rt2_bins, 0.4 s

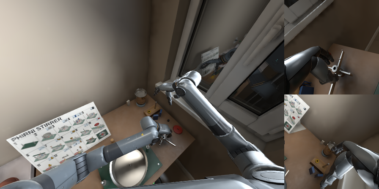R 529 -168 298, 1 1 -100, 76 65 1, 96, tips 17 -13 122, 29 106 123, 6 107 125, -18 107 121. L 368 -172 80, 0 -7 -100, -12 99 -7, 44, tips 17 -17 124, 26 -77 125, 6 -77 124, -13 -40 67. Base. Head -4 46. Camera 130 -6 756, 69 -5 -72, -7 -100 0

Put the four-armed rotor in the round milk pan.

0 128 128 128 128 128 128 0 128 128 128 128 128 128 128 128 128 128 128 128 126 127 109 128 128 128 139 128 128 128 128 128 128 128 128 128 128 128 128 128 128 128 128 128
